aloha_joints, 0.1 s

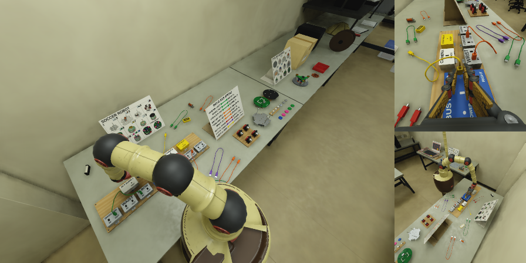R joints -24 52 31 77 -52 64 -19, 545 11 107, -7 -80 -59, -100 8 1, 15. Torso joints 360. Base. Camera 34 143 1083, 44 -42 -79, -69 -72 1
[-0.412, 0.911, 0.549, 1.350, -0.907, 1.120, -0.328, 0.11, 0.360, 0.000, 0.000, 0.000]

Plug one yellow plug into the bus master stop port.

[-0.416, 0.925, 0.548, 1.338, -0.904, 1.120, -0.325, 0.00, 0.360, 0.000, 0.000, 0.000]
